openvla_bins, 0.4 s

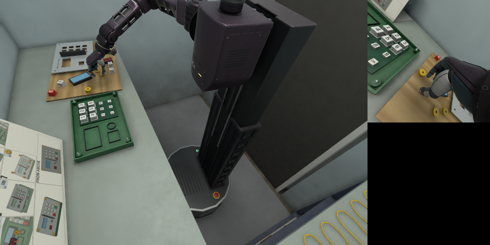R -424 -242 877, -7 65 76, -89 31 -34, 17, tips 13 19 104, 13 60 105, 5 36 62, -8 34 56, -18 33 50. Base. Camera 1501, 7 -64 -77

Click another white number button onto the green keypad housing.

130 102 149 122 186 197 54 128 128 128 128 128 128 128 128 128 128 128 128 128 128 128 128 128 128
